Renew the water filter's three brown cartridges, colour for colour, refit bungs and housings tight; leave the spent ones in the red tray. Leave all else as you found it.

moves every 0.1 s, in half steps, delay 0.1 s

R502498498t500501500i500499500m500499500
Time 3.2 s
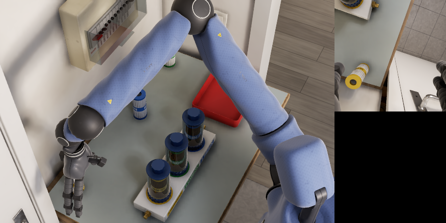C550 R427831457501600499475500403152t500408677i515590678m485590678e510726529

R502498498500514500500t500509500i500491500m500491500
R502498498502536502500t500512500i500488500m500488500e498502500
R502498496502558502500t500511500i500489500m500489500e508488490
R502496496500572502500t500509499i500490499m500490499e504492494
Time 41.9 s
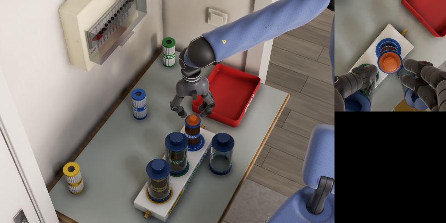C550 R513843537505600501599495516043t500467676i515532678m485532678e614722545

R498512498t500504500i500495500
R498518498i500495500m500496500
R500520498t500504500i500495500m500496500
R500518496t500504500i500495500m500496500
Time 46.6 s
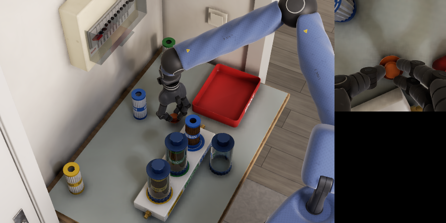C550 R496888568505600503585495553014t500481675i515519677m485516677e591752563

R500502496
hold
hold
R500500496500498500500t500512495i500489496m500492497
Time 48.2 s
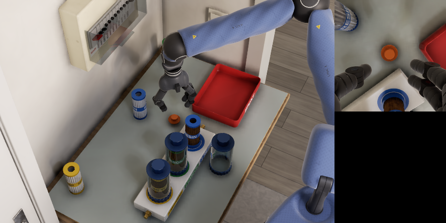C550 R498864566503600502595496530065t500456676i515544678m485543678e598745560

R533410437498538500500
R542430419500538500500e548468487
R548450407500538500500e546456475
R548468407498538500500e542462477
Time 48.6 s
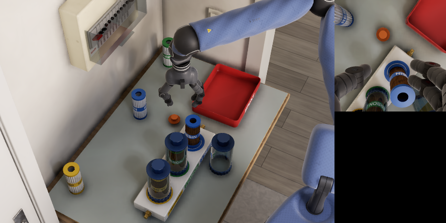C550 R505847552503600501600497503065t500456676i515544678m485543678e608736556

R542480413498538500500e538482491
R529502441498540500500e522508510
R513518472498536500500e508520518
R504518490498522500500
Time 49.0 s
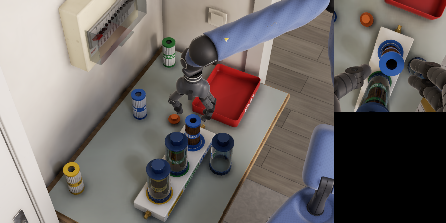C550 R513845537502600501597498474065t500456676i515544678m485543678e616730553

R500506494498508500500
hold
hold
hold
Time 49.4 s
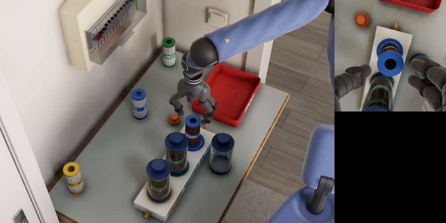C550 R513846537502600499595498468065t500456676i515544678m485543678e616732555

hold
R498524498
R498546500
R498550500
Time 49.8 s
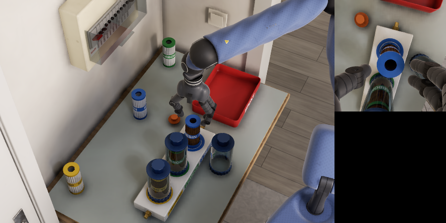C550 R513850537502600499595498468065t500456676i515544678m485543678e616733556

R498534498
R500516496
hold
R500498496
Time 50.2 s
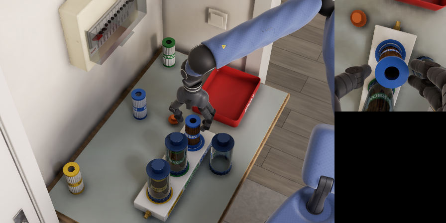C550 R512856537502600499595498468065t500456676i515544678m485543678e613738559

hold
Rt500504500i500496500m500496500
Rt500512500i500488500m500488500
Ri500488500m500488500
Rt500503500i500498500m500498500
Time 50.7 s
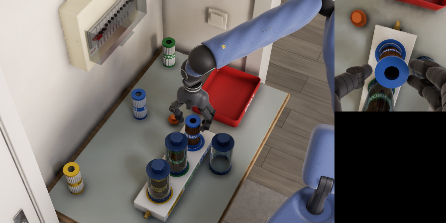C550 R512856537502600499595498468058t500459677i515540678m485540678e613738559

Rt500510497i500491498m500493498
Rt500522492i500482495m500485495
Rt500530489i500476493m500477493
Rm500479494
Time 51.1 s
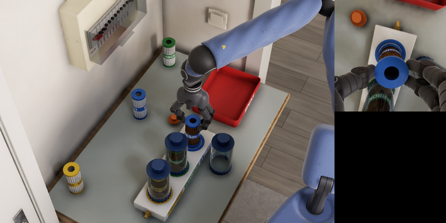C550 R512857537502600499595498468045t500466676i515535678m485533677e613738559

R500494496t500530489i500474492m500477493
R500484496
R500472496e506486490
R500460496500502500500
R500456498500504500500
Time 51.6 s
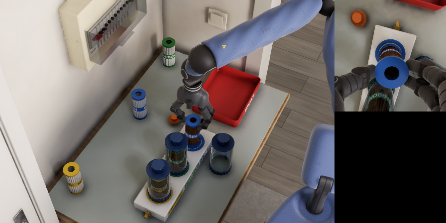C550 R513855537502600499595498468044t500467675i515535678m485532677e614737558

R506448508500510500500
R514450522500514498500
R531466549500516498500
R546488575500516500500e556508511
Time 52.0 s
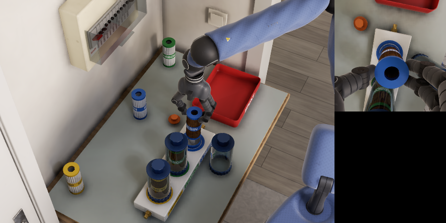C550 R514846539502600499593498462044t500467675i515535678m485532677e618733556

R554496591500516500500
R556496593502516500500
R556496591502518498500
R556498591502518498500e552516511
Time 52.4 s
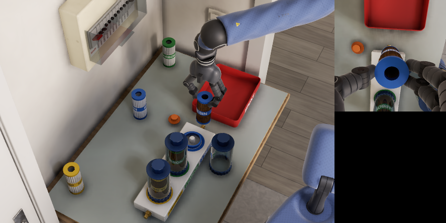C550 R525845557502600498588498452044t500467675i515535678m485532677e631735558

R556498591502516500500e550516509
R556498591502516500500e548516509
R558500591502516498500e542518509
R558500593502516498500e536518509
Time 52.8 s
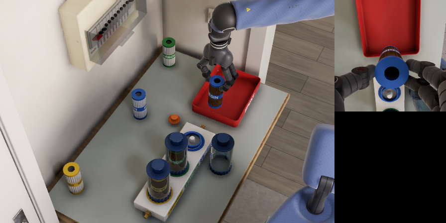C550 R537845576501600498581498441044t500467675i515535678m485532677e642739560

R556500591502516498500e534520509
R554500589502518500500e530518509
R552504583502518500500e524520510
R546506573502516498500e516520510
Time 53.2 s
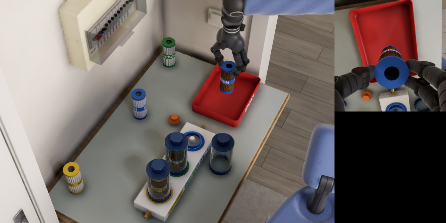C550 R549846596501600497573497432044t500467675i515535678m485532677e650742561

R529516547502516498500e506520512
R510520522504516500500
R502514504
hold
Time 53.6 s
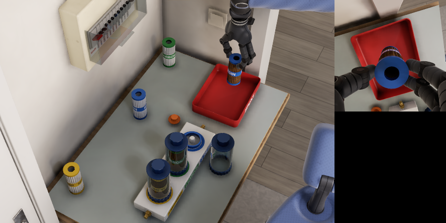C550 R556850607501600498564498424044t500467675i515535678m485532677e653746563

hold
hold
R494522496
R492550496
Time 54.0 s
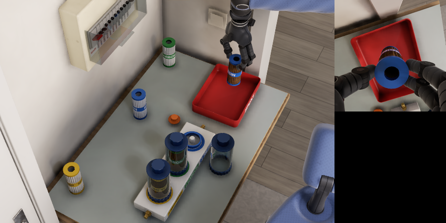C550 R556850608501600499564498423044t500467675i515535678m485532677e654746563

R494562496
R498556496
R500540496500500500500
R500526496e496514508
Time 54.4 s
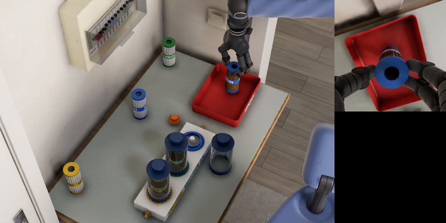C550 R555862607501600498564498423044t500467675i515535678m485532677e653752567

R500508496
hold
hold
hold
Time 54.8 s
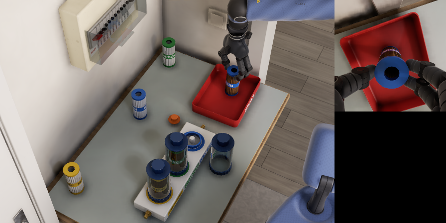C550 R555866607501600498564498423044t500467675i515535677m485532677e652753568

R498498498t500515496i500487497m500488498
Rt500499500i500499500m500499500
Rt500499500i500501500m500501500
Rt500498500i500503500m500503500
Rt500497500i500504500m500504500
R500494498t500492500i500507500m500508500
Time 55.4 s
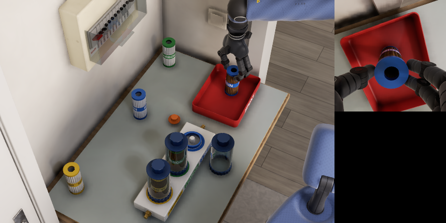C550 R555866607501600498564498423050t500464676i515538678m485535677e652753568

R500474496t500491500i500507500m500508500
R498452494500502500500t500494501i500504501
R482446490498506504500m500503501
R462454485494510506500
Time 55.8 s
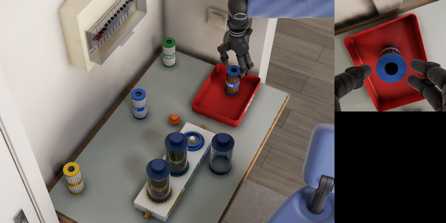C550 R555860607501600498563498422065t500456676i515544678m485543677e653751567

R432470477492512508500
R405482468494512508500e444502509
R391490464494512508500e434506511
R389492460494512510500e436510511
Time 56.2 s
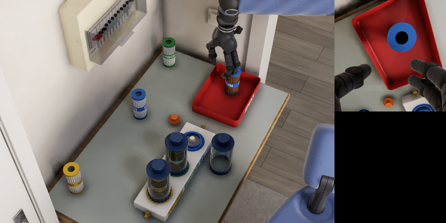C550 R539855603495600494556498417066t500455677i515544679m485543678e646751567

R391496460494512512500
R393496462494512512500
R391496462494512512500
R389496464494512512500
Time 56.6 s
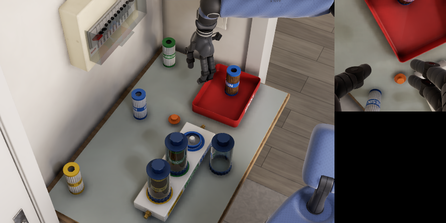C550 R516854595488599490549498413066t500455677i515544679m485543678e632752570

R391498462494512512500e438522509
R391498462496512512500
R391496460496512512500
R391496462496512512500
